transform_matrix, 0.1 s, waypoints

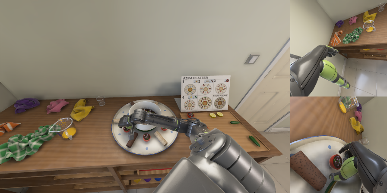R 474 -215 35, 17 -22 -96, 79 62 0, 50, tips 15 2 125, 15 91 126, 7 44 74, -9 41 65, -22 39 59. L 292 440 468, 0 0 -100, -100 0 0, 96, tips 15 12 123, 21 -106 124, 4 -106 125, -13 -107 122, -28 -104 102. Base. Head -40 37. Camera 87 -55 614, 61 -51 -60, -64 -77 0
right matrix: -0.590 0.788 0.174 0.474 0.758 0.615 -0.215 -0.215 -0.277 0.005 -0.961 0.035; gripper: 0.050; thumb: 0.015 0.002 0.125; index: 0.015 0.091 0.126; middle: 0.007 0.044 0.074; ring: -0.009 0.041 0.065; little: -0.022 0.039 0.059
left matrix: 0.000 -1.000 -0.001 0.292 -1.000 0.000 -0.002 0.440 0.002 0.001 -1.000 0.468; gripper: 0.096; thumb: 0.015 0.012 0.123; index: 0.021 -0.106 0.124; middle: 0.004 -0.106 0.125; ring: -0.013 -0.107 0.122; little: -0.028 -0.104 0.102
base: 0.000 0.000 0.000
head: -0.697 0.649

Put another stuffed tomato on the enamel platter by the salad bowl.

right matrix: -0.590 0.788 0.174 0.476 0.758 0.615 -0.215 -0.208 -0.277 0.005 -0.961 0.117; gripper: 0.051; index: 0.015 0.092 0.125; middle: 0.007 0.044 0.073; ring: -0.009 0.041 0.066; little: -0.021 0.039 0.059
left matrix: 0.000 -1.000 0.000 0.292 -1.000 0.000 -0.001 0.440 0.001 0.000 -1.000 0.468
head: -0.688 0.649
